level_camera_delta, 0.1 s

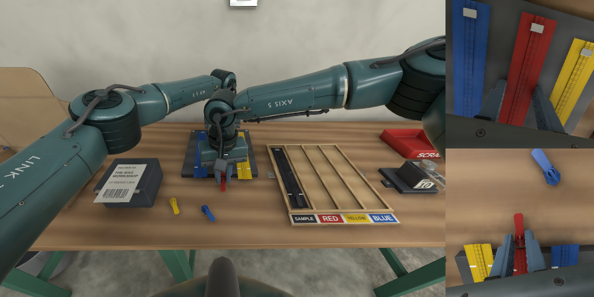R 1 360 314, 1 100 0, -98 1 -18, 16. L -2 362 480, -1 100 0, 100 1 3, 39. Base. Head 0 39. Camera 1193, 0 63 78, 100 0 0

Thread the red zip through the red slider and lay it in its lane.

R500500500500500500494 L500502497500501501495 B500500500 E501500
